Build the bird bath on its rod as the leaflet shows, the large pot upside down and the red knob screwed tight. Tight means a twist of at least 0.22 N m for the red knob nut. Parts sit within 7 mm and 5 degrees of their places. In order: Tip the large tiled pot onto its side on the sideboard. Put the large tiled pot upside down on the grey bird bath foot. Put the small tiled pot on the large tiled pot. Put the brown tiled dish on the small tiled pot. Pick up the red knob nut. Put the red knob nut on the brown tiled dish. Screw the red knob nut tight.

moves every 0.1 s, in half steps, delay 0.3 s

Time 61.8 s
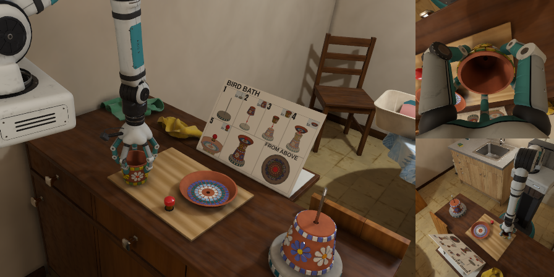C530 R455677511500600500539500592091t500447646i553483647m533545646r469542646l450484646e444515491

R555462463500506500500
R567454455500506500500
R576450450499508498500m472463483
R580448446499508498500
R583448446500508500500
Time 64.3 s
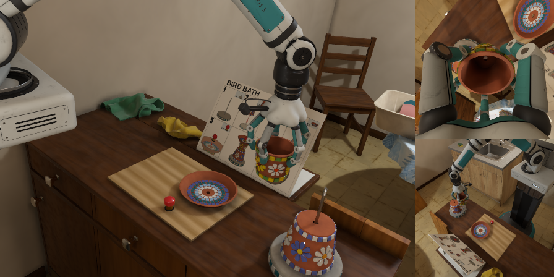C530 R554618448500600500566500575091t500447646i553483647m533545646r469543646l450485646e472494434

R573454453499506498500m471464483
R564464458499506498500
R548486469
R530508479502504499500
R513520491
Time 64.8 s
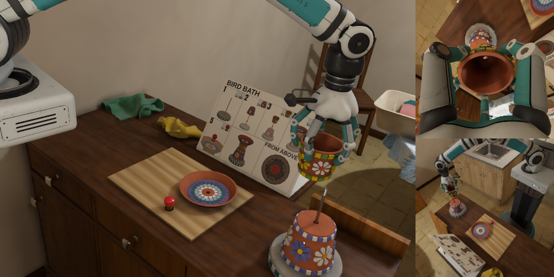C530 R576606435500600499571500571091t500447646i553483647m532545646r469543646l450485646e480504427

R502518496
R497508500
hold
hold
hold
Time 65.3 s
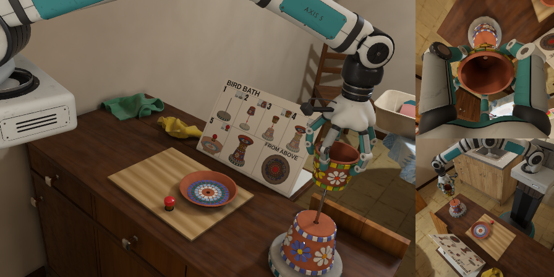C530 R582610431500600500573500569091t500447646i553483647m532545646r469543646l450485646e485513425

hold
hold
R494496502
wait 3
R493502498
R492508497
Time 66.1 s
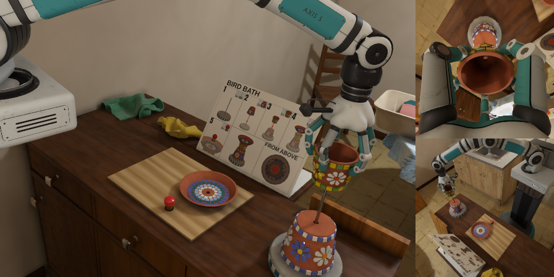C530 R582610431500600500573500569091t500447646i553483647m532545646r469543646l450485646e485513425

R492510497
R494510500i456514484m470464483r528463482l542514483
R497508500
R497506500
R497504500
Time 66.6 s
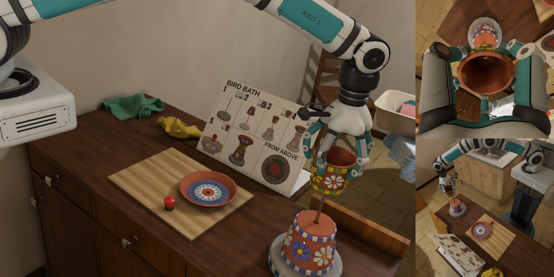C530 R581612430500600500573500569091t500447646i553483647m532545646r469543646l450485646e485513425

R494504500
hold
hold
R497496500
hold
